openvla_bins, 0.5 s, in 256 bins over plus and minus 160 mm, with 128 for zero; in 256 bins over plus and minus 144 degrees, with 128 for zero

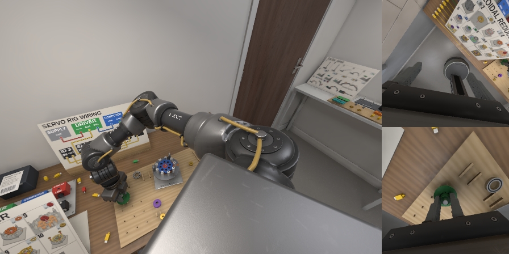R -311 313 688, 0 74 67, 11 -66 74, 23. L -588 337 89, 0 74 67, 50 -58 64, 110. Base. Head -60 42. Camera 755, 0 -74 -67

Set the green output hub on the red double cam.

176 61 117 128 127 128 42 128 128 128 128 128 128 255 128 128 128 128 128
